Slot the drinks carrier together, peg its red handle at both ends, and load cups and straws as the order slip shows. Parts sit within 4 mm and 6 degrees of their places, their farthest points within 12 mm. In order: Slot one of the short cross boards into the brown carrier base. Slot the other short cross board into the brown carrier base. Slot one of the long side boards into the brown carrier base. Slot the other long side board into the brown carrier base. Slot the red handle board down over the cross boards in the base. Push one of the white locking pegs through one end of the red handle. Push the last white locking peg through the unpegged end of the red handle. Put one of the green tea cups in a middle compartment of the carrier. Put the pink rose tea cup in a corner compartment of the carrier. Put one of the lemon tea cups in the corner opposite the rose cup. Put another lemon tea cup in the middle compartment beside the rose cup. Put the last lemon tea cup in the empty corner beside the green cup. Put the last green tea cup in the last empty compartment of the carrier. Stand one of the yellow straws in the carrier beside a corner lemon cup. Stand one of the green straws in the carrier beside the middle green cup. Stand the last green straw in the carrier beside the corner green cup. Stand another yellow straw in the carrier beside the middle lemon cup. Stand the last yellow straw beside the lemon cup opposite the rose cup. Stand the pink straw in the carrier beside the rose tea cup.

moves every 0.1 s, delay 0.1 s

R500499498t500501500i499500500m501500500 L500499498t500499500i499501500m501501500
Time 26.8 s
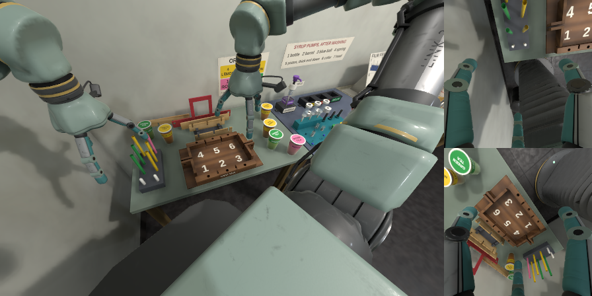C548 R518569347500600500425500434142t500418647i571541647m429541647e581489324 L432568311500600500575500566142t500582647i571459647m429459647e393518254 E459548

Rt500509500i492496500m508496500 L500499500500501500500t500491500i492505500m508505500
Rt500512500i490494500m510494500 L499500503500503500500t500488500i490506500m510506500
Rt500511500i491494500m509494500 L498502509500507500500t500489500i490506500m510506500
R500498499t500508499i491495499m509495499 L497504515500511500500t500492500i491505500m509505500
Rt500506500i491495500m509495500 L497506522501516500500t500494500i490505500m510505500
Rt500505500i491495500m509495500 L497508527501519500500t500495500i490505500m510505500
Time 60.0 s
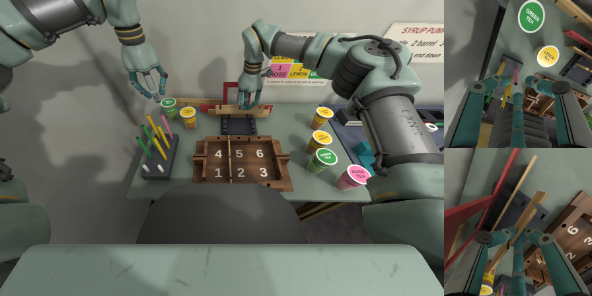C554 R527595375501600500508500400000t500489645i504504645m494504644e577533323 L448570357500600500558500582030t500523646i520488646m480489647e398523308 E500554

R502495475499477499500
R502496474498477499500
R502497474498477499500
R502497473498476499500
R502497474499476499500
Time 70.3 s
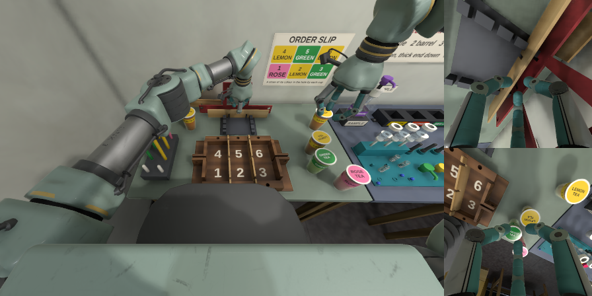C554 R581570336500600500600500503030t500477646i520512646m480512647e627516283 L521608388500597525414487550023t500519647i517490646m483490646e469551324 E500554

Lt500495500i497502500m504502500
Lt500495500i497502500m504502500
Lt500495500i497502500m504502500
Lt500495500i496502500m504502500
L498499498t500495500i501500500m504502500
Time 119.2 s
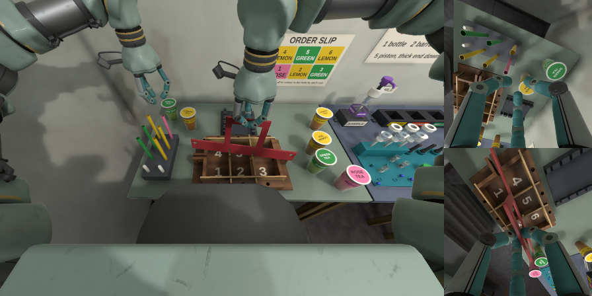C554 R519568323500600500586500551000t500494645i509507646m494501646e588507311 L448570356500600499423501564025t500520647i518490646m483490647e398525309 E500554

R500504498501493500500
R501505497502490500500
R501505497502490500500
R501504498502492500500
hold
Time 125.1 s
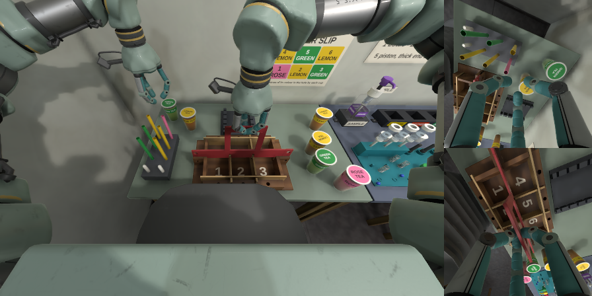C554 R519574322502600504577496563000t500494645i509507646m494501645e587510313 L448570356500600499423501564025t500520647i518490646m483490647e398525309 E500554

R503499500
R505499502
R505499501
R504499501
R502500498500500499500
R501500495
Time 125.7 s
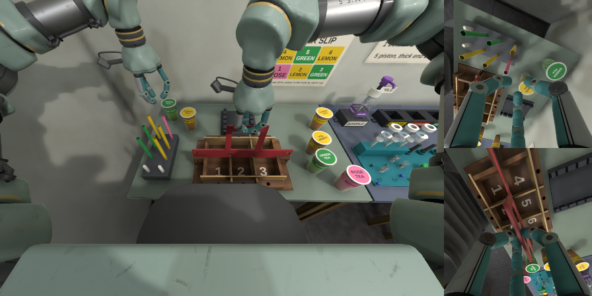C554 R520574323502600504577496563000t500494645i509507646m494501645e589510312 L448570356500600499423501564025t500520647i518490646m483490647e398525309 E500554

R501500493
R501500493
R501500496
R499500498
R497500500
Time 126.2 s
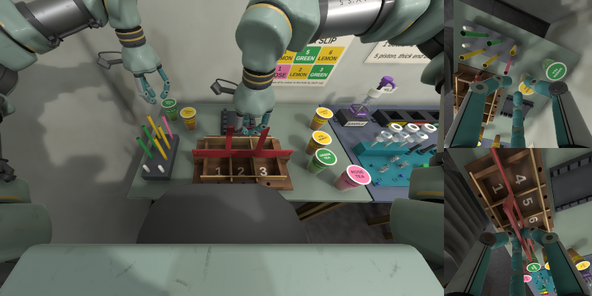C554 R520575322503600504577496563000t500494645i509507646m494501645e588510312 L448571356500600499423501564025t500520647i518490646m483490647e398525309 E500554

R495501501
R496500502
R499500501
R502501500
R502503499
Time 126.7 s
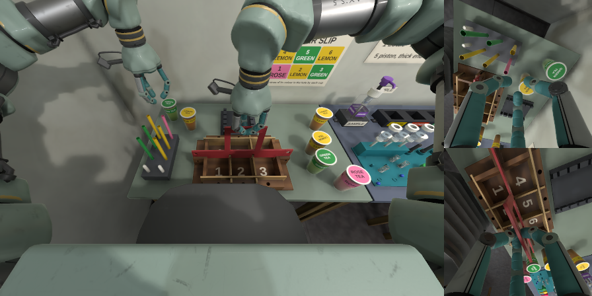C554 R519575322503600503577496564000t500494645i509507646m494501645e587510313 L448571356500600499423501564025t500520647i518490646m483490647e398525309 E500554

R502505499
R501508499
R502509499
R501499499500500500500t500527480
hold
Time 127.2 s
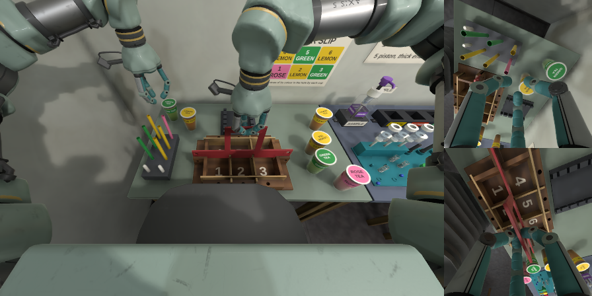C554 R519576323502600504577496564000t500494645i508507646m494501645e587510314 L448570356500600499423501564025t500520647i518490646m483490647e398525309 E500554

hold
hold
hold
hold
hold
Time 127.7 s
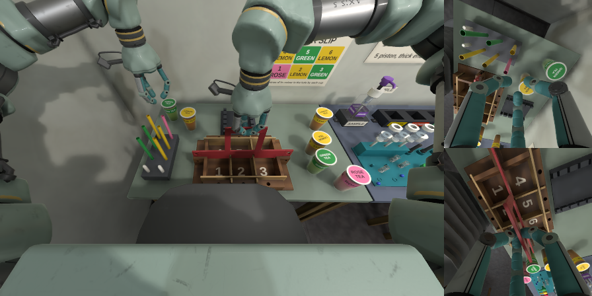C554 R519575322503600504577496564000t500494645i508507646m494501645e587510313 L448571356500600499423501564025t500520647i518490646m483490647e398525309 E500554

R502498501
R504499502
R505499502
hold
R503500499
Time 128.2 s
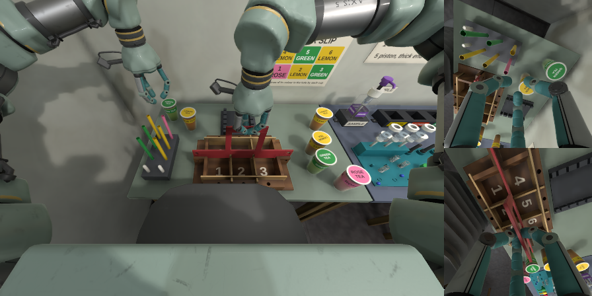C554 R520575323502600504577496564000t500494645i508507646m494501645e588510313 L448570356500600499423501564025t500520647i518490646m483490647e398525309 E500554

R502500496
R501500494
R501500493
hold
R499500497
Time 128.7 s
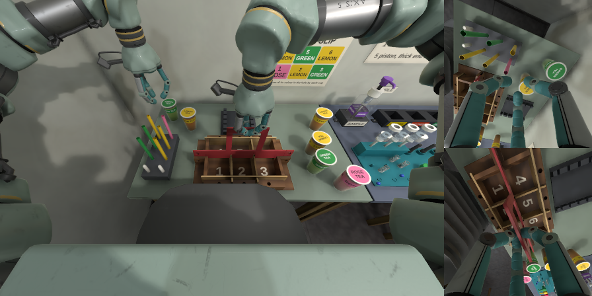C554 R520576322503600504577496564000t500494645i508507646m494501645e588510313 L448571356500600499423501564025t500520647i518490646m483490647e398525309 E500554

R497499500
R495500501
R495500502
R498500501499500500500
R500501500
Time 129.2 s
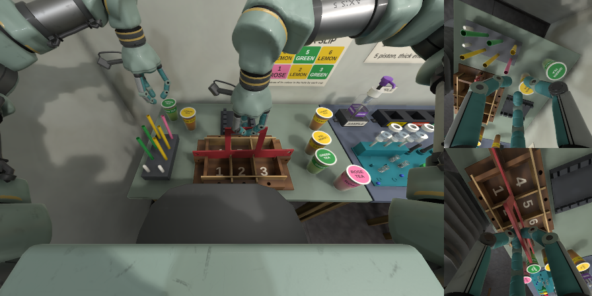C554 R519575322503600504577495564000t500494645i508507646m494501645e587510313 L448570356500600499423501564025t500520647i518490646m483490647e398525309 E500554

R502503499
R502505499500500501500
R502507499
R501509499
R501510500
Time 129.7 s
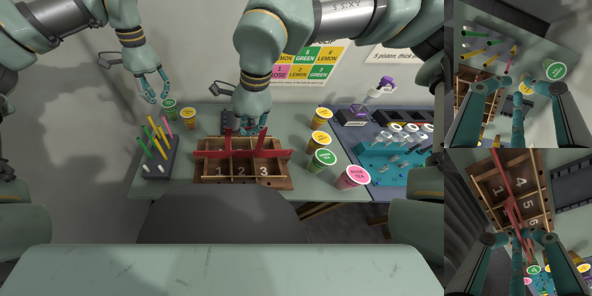C554 R519576323502600504577496564000t500494645i508507646m494501645e587511314 L448570356500600499423501564025t500520647i518490646m483490647e398525309 E500554

R502511500
R502511500
R503511499
R503511499499500501500
R502512499
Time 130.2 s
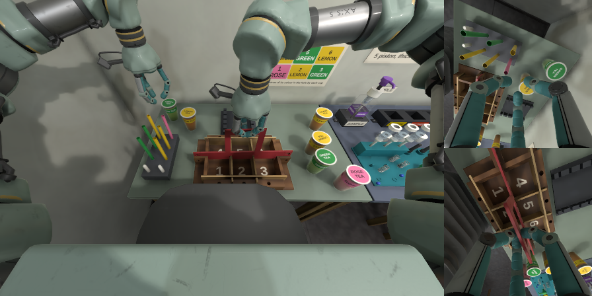C554 R519579323501600504577496564000t500494645i508507646m494501645e588513314 L448571356500600499423501564025t500520647i518490646m483490647e398525309 E500554

R502511499
R502511499
R503511499
R503512499
R503512499
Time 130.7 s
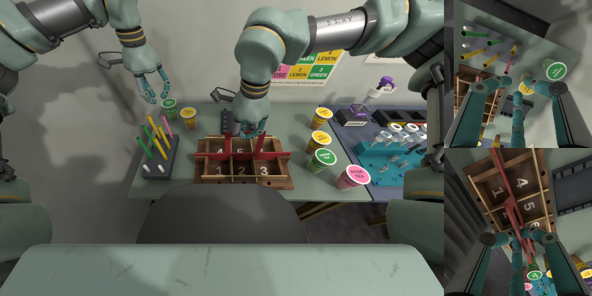C554 R519581323501600503577497564000t500494645i508507646m494501645e588514315 L448570356500600499423501564025t500520647i518490646m483490647e398525310 E500554

R501511499i467477468
hold
hold
hold
hold
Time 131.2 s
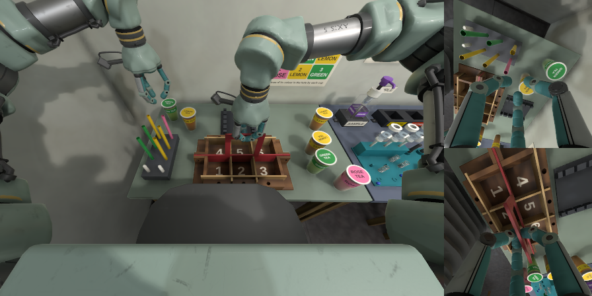C554 R519583323501600503577497564000t500494645i508508646m494501645e589516315 L448571356500600499423501564025t500520647i518490646m483490647e398525309 E500554

hold
hold
R501499499500500500500
hold
hold
R501499499
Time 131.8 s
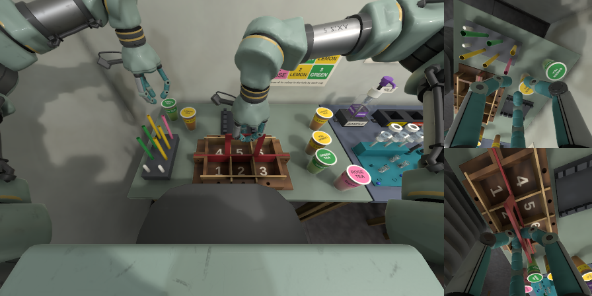C554 R519583323501600503577497564000t500494645i508507646m494501645e589516315 L448570356500600499423501564025t500520647i518490646m483490647e398525309 E500554

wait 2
Rt500526480m533484468
hold
Rt500525480m532485468
Rt500515489i478485483m521491483 L503499500
R501501499t500500498i496497498m502501498 L508499504500502498500
Rt500496500i501501500m497504501 L517500510501505496500
R501502498t500495500i502501500m496505501 L529500519501509493500
Rt500495500i503502500m495506501 L541501527502512490500
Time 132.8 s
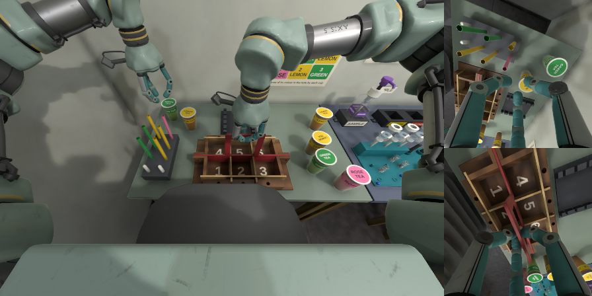C554 R519583323501600503577497564005t500490645i510509646m491502645e589516315 L451571358503600499426503567025t500520647i518490646m483490647e399525310 E500554

Rt500493501i505502500m493507501 L550502534502514488500
R501499499t500491501i509503500m490508501 L556503537503516486500
Ri507502500m491507501 L558502539503517486500
R500496499i503500501m496504501 L557502538503517486500
R500491499i500499500m500501500 L554502537503515487500
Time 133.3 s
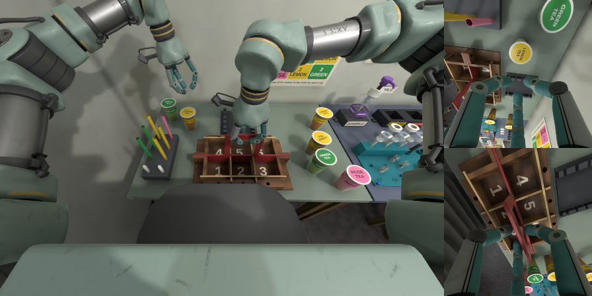C554 R519584322501600503577497564026t500480646i518511646m481511647e588516315 L472572373520598499443513581025t500520647i518490646m483490647e415529319 E500554

R501483499t500496501i501500500m499501500 L546502532503513488500
R501471499t500497501m499500500 L535501523503510491500
R507464500500501500500i502501500 L522500514502507494500
R518463503499503500500m500499500 L511500506
R533470507499506501500
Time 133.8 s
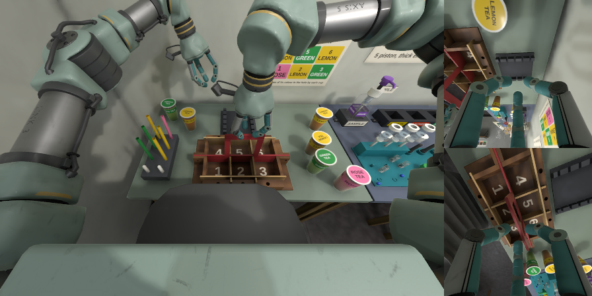C554 R520575323501600503577497564030t500477647i519511646m480512647e589511313 L489573384533594497460517590025t500520647i518490646m483490647e435531325 E500554

R548482511499508501500
R559492513499510501500
R565499514499510500500
R566500514499510500500
R565500514499510500500
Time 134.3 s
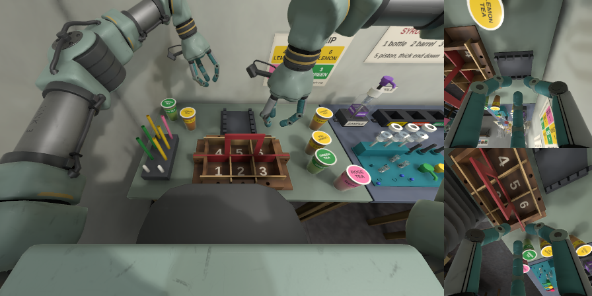C554 R542569328499600501584500554030t500477647i520512646m480511647e605510302 L490573385534594497460517590025t500520647i518490646m483490647e437532325 E500554

R564500514499510499500
R564500514499511499500
R563500514500510499500
R559500513500510500500
R550500510500508500500
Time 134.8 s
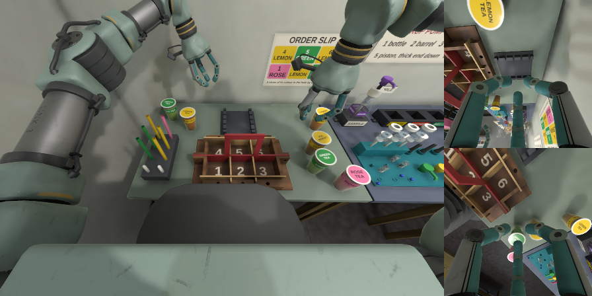C554 R569570334499600500591501540030t500477647i520512646m480511647e622514289 L489573385534594497460517590025t500520647i518490646m483490647e437532325 E500554

R537499507499506500500
R523498504500504499500
R511498502
hold
hold
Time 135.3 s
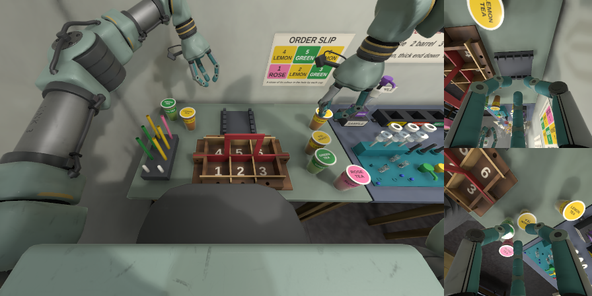C554 R582570337499600500594501534030t500477647i520512646m480511647e627517283 L489573385534594497460517590025t500520647i518490646m483490647e437532325 E500554

R499499499
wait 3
R497498499 L497498498
hold
R497498499
L498499497
hold
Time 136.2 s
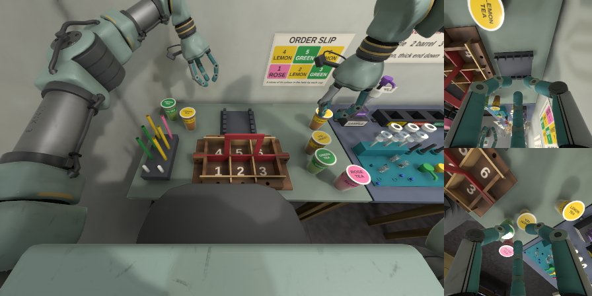C554 R582570337500600500594500533030t500477647i520512646m480511647e627516283 L489573385534594497460517590025t500520647i518490646m483490647e437531325 E500554

hold
hold
B499498504
B495495512
B490489525
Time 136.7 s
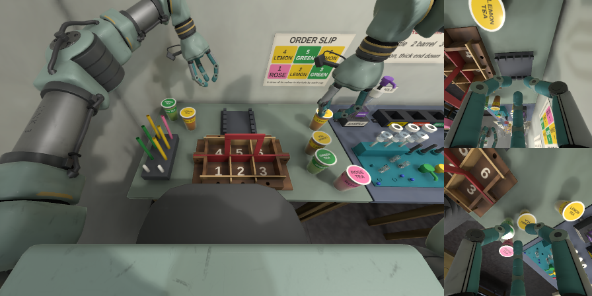C554 R582570337500600500594500534030t500477647i520512646m480511647e628516283 L489573385534594497460517590025t500520647i518490646m483490647e436531325 E500554

B485484537
B481478549
B477474558
B474469567
B472466574
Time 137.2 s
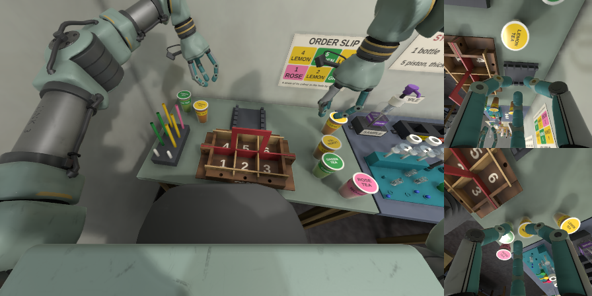C554 R582570337500600500594500533030t500477647i520512646m480511647e628516281 L489573385534594497460517590025t500520647i518490646m483490647e437531328 E500554

B470463580
B469462584
B468461586
B469461586
B469461583
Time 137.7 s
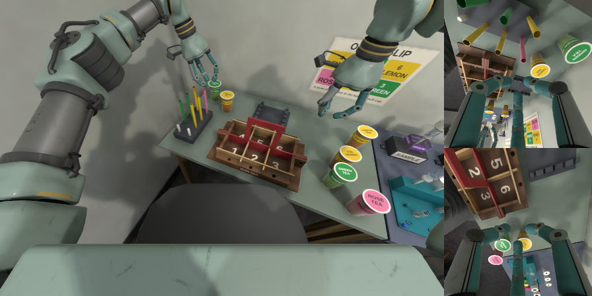C554 R582570337500600500594500533030t500477647i520512646m480511647e627516281 L489573385534594497460517590025t500520647i518490646m483490647e438532329 E500554

B470463579
B472466574
B475470567
B478474558
B482479547
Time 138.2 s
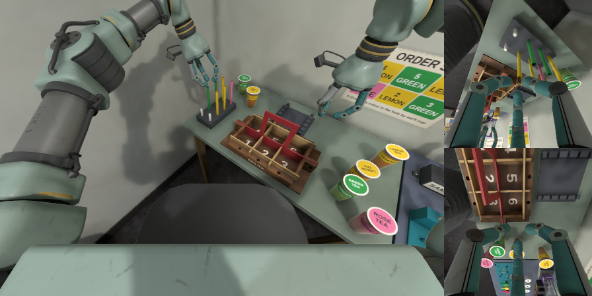C554 R582570338499600500594501533030t500477647i520512646m480511647e627516282 L489573385534594497460517590025t500520647i518490646m483490647e437532328 E500554

B486484536
B491490524
B495495512
hold
hold
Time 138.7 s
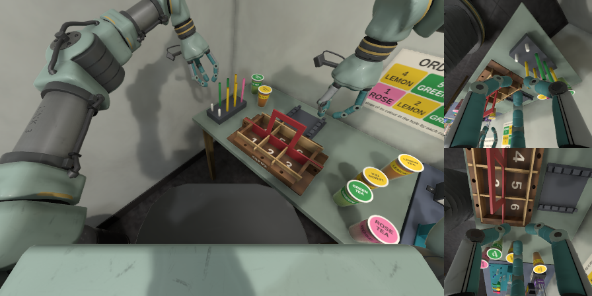C554 R581570338499600500594501533030t500477647i520512646m480511647e627516284 L489573385534594497460517590025t500520647i518490646m483490647e436532326 E500554

hold
hold
hold
L499505499
L499514502
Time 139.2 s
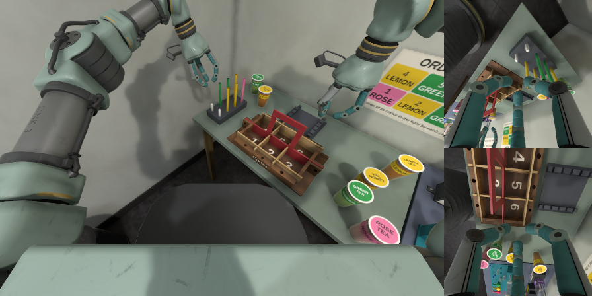C554 R582570337499600500594501534030t500477647i520512646m480511647e627516283 L489573385534594497460517590025t500520647i518490646m483490647e436532325 E500554

L500531506500499500500
L501544510
L501554512
L501555513500499500500
L501545510
